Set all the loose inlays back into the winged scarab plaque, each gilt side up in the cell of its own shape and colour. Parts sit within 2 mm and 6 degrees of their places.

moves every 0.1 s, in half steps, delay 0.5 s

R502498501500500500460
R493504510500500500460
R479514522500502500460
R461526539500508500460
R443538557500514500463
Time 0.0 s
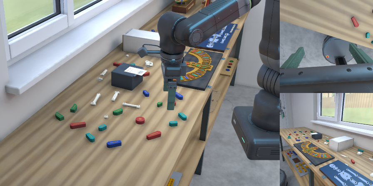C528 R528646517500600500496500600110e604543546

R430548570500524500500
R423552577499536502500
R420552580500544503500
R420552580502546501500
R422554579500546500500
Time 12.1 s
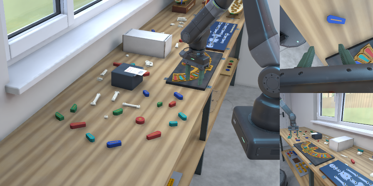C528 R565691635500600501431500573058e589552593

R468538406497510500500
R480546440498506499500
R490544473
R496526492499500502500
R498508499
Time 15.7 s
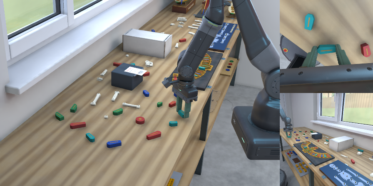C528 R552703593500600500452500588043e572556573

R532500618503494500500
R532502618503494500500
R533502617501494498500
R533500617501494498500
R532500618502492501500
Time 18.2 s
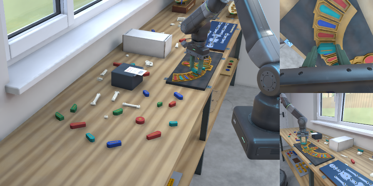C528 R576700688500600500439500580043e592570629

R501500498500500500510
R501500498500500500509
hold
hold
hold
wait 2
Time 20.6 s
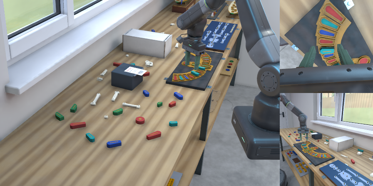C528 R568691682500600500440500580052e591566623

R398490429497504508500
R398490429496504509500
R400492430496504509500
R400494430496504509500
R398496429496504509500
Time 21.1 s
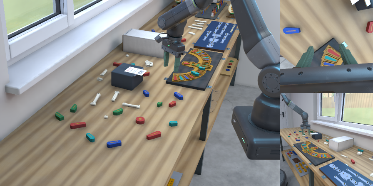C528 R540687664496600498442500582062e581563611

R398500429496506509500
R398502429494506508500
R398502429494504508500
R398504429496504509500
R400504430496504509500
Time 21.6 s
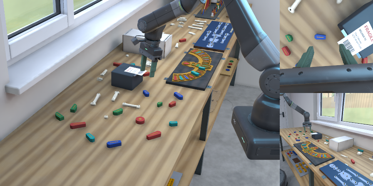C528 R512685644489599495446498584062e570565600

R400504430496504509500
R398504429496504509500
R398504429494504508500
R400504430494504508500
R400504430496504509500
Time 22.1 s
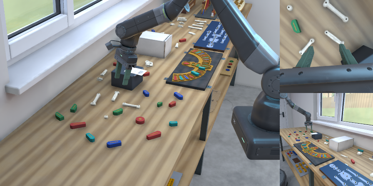C528 R484686625481598491450498587062e558571591

R401502429496504509500
R400504430495504506500
R401510432496502505500
R409528438
R427542448499500504500
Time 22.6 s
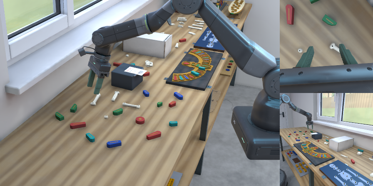C528 R456688606474596487453499588062e546582583

R454548468
R481540486
R497522498
R502506501
hold
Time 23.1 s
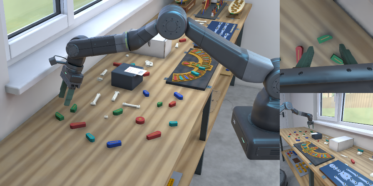C528 R430693588471594485455500589062e533601573

hold
hold
hold
hold
hold
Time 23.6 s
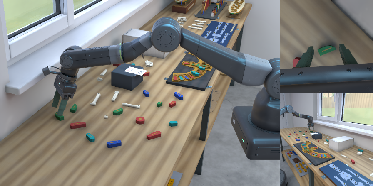C528 R426700585469594485455500589062e528612571

hold
R504510501
R506524502
R504528501
R504522498
R504512498
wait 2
R500496500500500500480
hold
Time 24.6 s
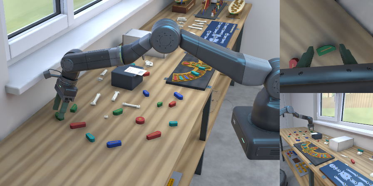C528 R426705585469594485455500589062e527614571

hold
hold
hold
hold
hold
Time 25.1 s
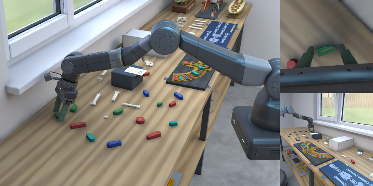C528 R426706585469594485455500589062e527615571

hold
R503478500
R504456501
R509434504500502500500
R520428513
R547430535500506497500
R575444556496512495500
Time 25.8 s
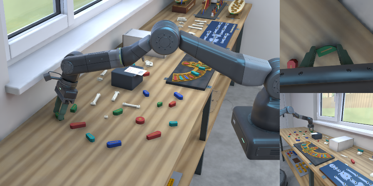C528 R426705585469594485455500589050e528614572

R593464569496520492500
R603480576496528489500
R606490579497536488500
R606492579496542485500
R606492579496548485500
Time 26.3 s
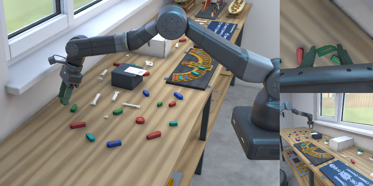C528 R433690591470594486459501591050e533601573

R606492579496554485500
R608490580498558483500
R608492580498560483500
R606492581499560484500
R606492581501562486500
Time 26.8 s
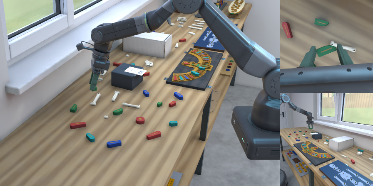C528 R461685612476597490490508599050e546582583

R608492580502562487500
R606492579506560489500
R606494579508560489500
R608498580507562490500
R606500581509562492500
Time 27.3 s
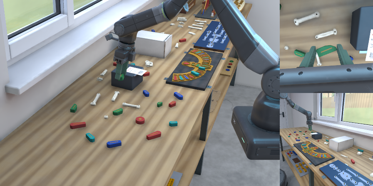C528 R489683635486599498544508589050e558571592

R606500581510560493500
R606504579512560494500
R606506579512560494500
R606506579514560495500
R606506579517560498500
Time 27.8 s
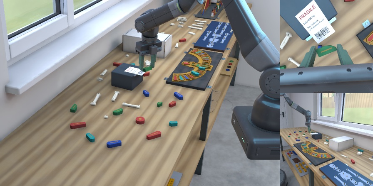C528 R518682657498600508586498550050e569566600

R606506579517558500500
R605506580517556500500
R605506580516550499500
R605506580516544499500
R606506579514536501500
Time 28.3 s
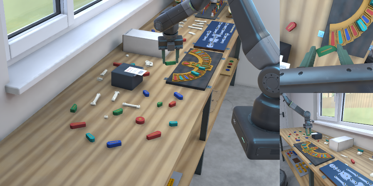C528 R546684679509598516599491495050e578565611

R603510576512528501500
R596524572509520502500
R585536563507512500500
R555542541504506501500
R526540519
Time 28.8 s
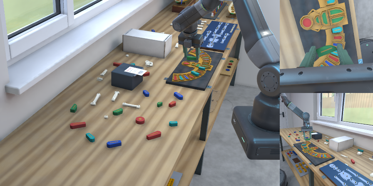C528 R575686701519595524586496449050e587567623

R506524505501500498500
R500508500
hold
hold
R501500498
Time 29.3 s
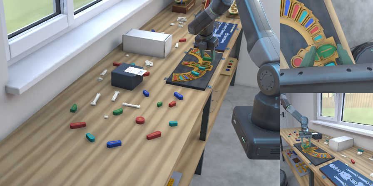C528 R595695717521594526578500437050e596574636

hold
hold
R500500497
hold
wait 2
R498512499
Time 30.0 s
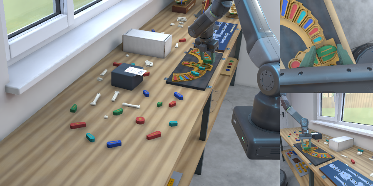C528 R596697718522594526578500437050e596577638

R494524501501500498500
R494526501
R498516499
R501508498
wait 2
R501502498500500500510
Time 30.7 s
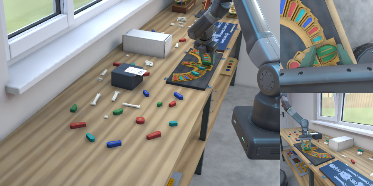C528 R595700718522594527578499437050e595579640

R501502498500500500509
hold
hold
hold
hold
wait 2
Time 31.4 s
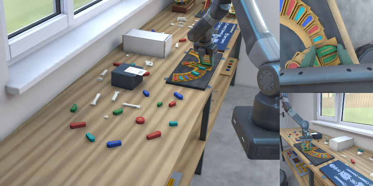C528 R595702718522594527578500438050e595580641

R500480497
R497460490
R481448461499502502500
R464450431498504503507
R449466407495506506500
R443486393493510510500
R439498388490514513500
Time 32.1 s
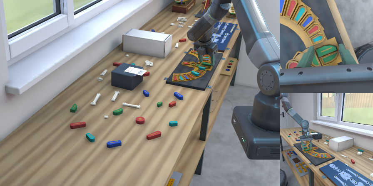C528 R595700718522594527578500437059e595579640

R439500388489516514500
R439502388488516516500
R439502385486516515500
R439500385488516513500
R439498385488516513500
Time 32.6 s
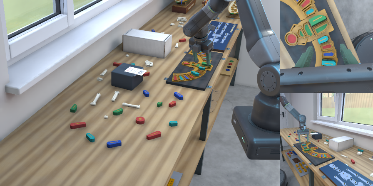C528 R583691696518596522574502433066e592567626

R439500385486516515500
R439506388486516512500
R443520395488512509500
R450534410492508507500
R469542442
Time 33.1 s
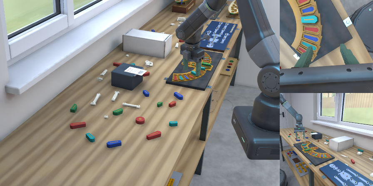C528 R567692665508599510563503422066e587560611

R486542472498502503500
R497526490
hold
hold
hold
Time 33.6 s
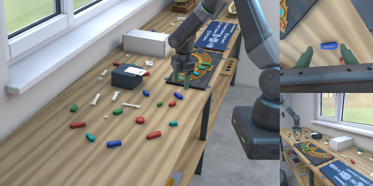C528 R552697638501600501554501416066e580558599

hold
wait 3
R500510500
R500522500498502499500
R501526498
R503522500500500500500
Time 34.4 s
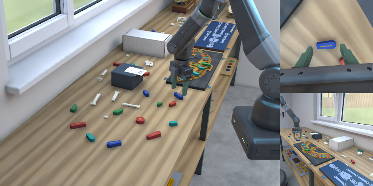C528 R551701637500600500553500415066e576561600

R504512498
R501502498
hold
R501498498500500500476
hold
hold
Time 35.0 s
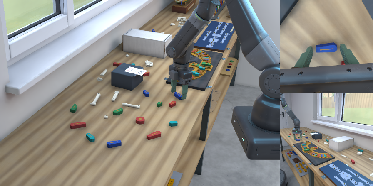C528 R551707637500600499553499415066e572564603

hold
hold
hold
hold
hold
R501484498
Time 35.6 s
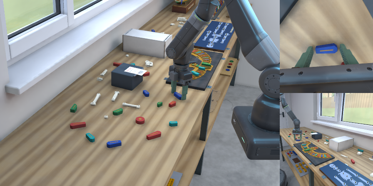C528 R551707637500600499553499415054e572565603

R501468498
R501452498
R501444498
R501448498
R501464498
R501482498
R501494498
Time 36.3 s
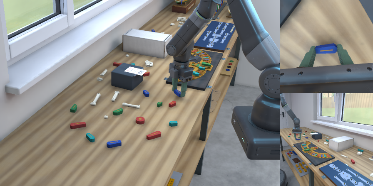C528 R551703637500600499553499415051e574563602

hold
R501498498
B500500499
B502499491
B506497477
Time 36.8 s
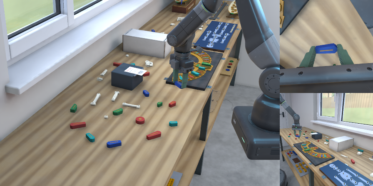C528 R551693637500600499553499415051e581557597

B511495460
B514493447
B516492438
B517491433
B518491432
B517492437
B514494446
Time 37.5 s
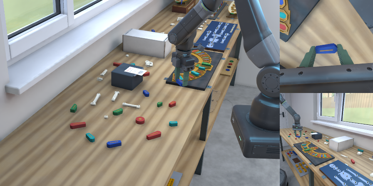C528 R554693644500600500547500412051e581556602

B510495459
B506497474
B503499489
hold
hold
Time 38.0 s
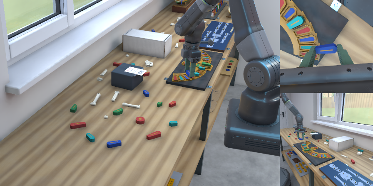C528 R567693669500600499525499403051e583556621

hold
hold
R502480501
R505462514500498500500
R513464550500488500500
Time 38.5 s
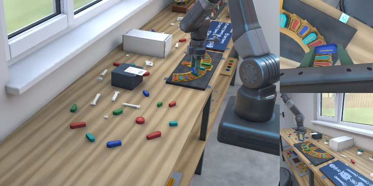C528 R573693676500600499516499401051e585556628

R522480584500474500500
R526494599500454500500
R527500597502438501500
R523504589502430501500
R522504581503428500500
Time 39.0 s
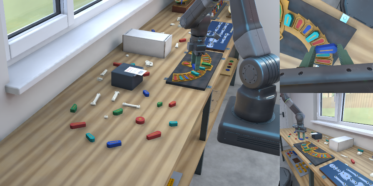C528 R573688679500600499518499402051e587555626

R522504578503426500500
R522504578500426500500
R520504580500428500500
R520504580502428501500
R522502578502426501500
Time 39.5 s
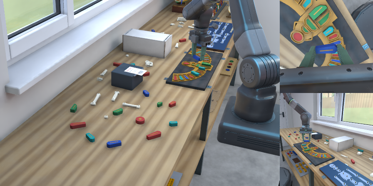C528 R580688707500600499569500428051e590564642

R522502578500426500500
R523504579501428498500
R524508582502430501500
R525514591502436501500
R524522592502448501500
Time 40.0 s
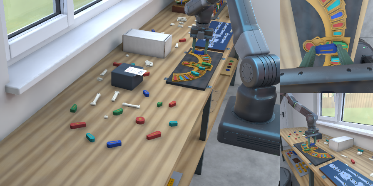C528 R586689729500600499599500488051e593575655

R518530566500468500500
R511532536503486500500
R505518514503496500500
hold
hold
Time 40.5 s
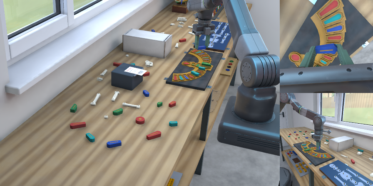C528 R591692750500600499590501543051e595589666

R500498497
R500500497
R501512498
R503524500
R501524498502500501500
R501516498
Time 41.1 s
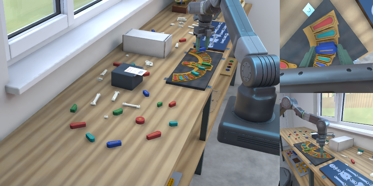C528 R593698758500600499585500552051e596601673

R501508498
hold
hold
R500500497500500500510
R500500497500500500509
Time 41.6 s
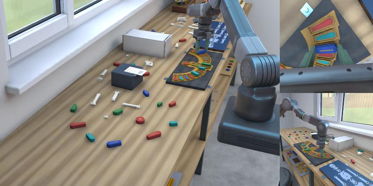C528 R593702758500600499585501552051e596603674

hold
hold
hold
hold
hold
hold
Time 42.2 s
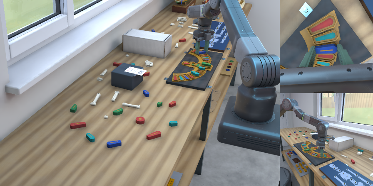C528 R593703758500600500585500552053e595604674

hold
hold
R502498497
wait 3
R500478497
R495458494
R474440485500498500500
R446434475500496500510
R419444462500494500500
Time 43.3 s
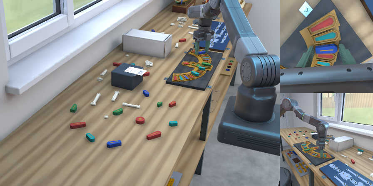C528 R593703758500600500585500552060e596604674

R403460453500490500500
R394470451500486500500
R394472451500482500500
R395474450500482500500
R395474450500482500500
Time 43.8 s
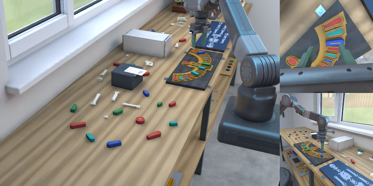C528 R585691754500600500584500554060e593596670

R393474450499480502500
R393478450499480502500
R394496451502482501500
R394514451502482501500
R395524450500482500500
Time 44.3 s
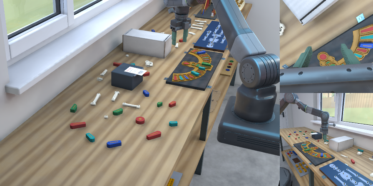C528 R554682740501600500574500567070e577587658

R394526451500482500500
R396530453499482502500
R400536453499484502500
R412548457502488501500
R429558465502492501500
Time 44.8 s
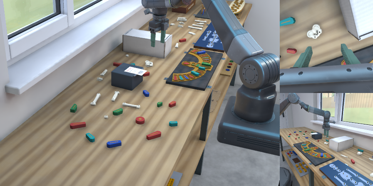C528 R527682728500600500563500578070e565587651

R457556478
R483544490
R495522496
hold
hold
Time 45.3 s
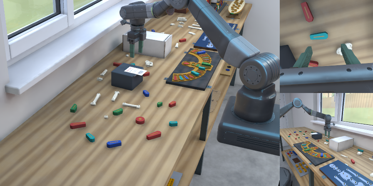C528 R499695715500600500551500586070e548599645

hold
R503510500
R503524500
R501526498
R501520498500500500500
R501510498
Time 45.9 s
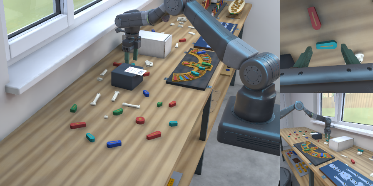C528 R497701714500600500550500586070e546603645

hold
hold
R502498497500500500477
hold
hold
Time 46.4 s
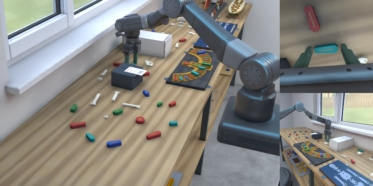C528 R497707714500600500550500586070e545606647

hold
hold
hold
hold
hold
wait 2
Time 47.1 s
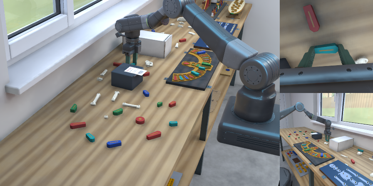C528 R497707714500600500550500586055e545606647

R500478497
R504456495500502500500
R522434487500514500500
R543430475500530500500
R555444466500548500500
R557470463500562500500
R556488465498568499500
R552494467498570499500
R550496470500570500500
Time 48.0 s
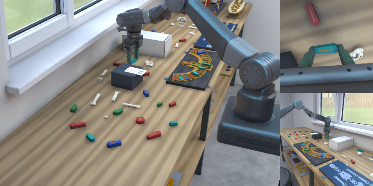C528 R500698713500600500557500582055e547600645

R550498470500570500500
R551498468500570500500
R551498468500570500500
R550496470500570500500
R550498470500570500500
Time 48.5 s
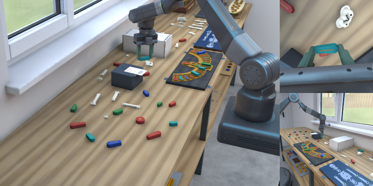C528 R515692704500600500593500536055e556583639

R550498470498570499500
R551498468498570499500
R548498469500570500500
R549498467501570498500
R551498468501570498500
